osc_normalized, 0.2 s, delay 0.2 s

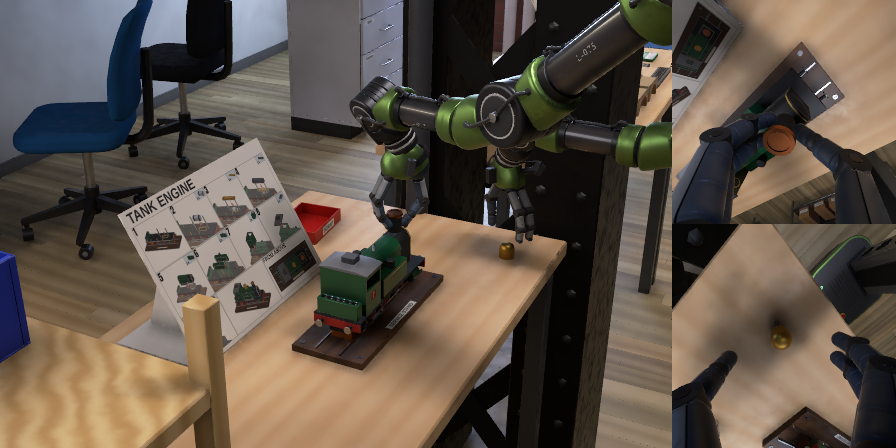R 467 -295 919, -11 8 -99, -78 61 13, 104, tips 0 -61 145, 12 59 147, -12 59 147. L 609 -50 1007, 10 11 -99, -74 -66 -15, 17, tips 0 18 144, 12 -16 146, -12 -17 146. Base. Camera -81 1423 1756, 44 -79 -42, -88 -48 -2

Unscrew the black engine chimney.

[0.000, 0.000, 0.000, 0.000, 0.000, 0.000, -0.65, 0.000, 0.000, 0.000, 0.000, 0.000, 0.000, 0.000, 0.000, 0.000, 0.002, 0.002, 0.001, 0.009, -0.003, 0.658, 0.97, 0.000, 0.000, 0.000, 0.000, 0.000, 0.000, 0.000, 0.000, 0.000, 0.000, 0.000, 0.000]
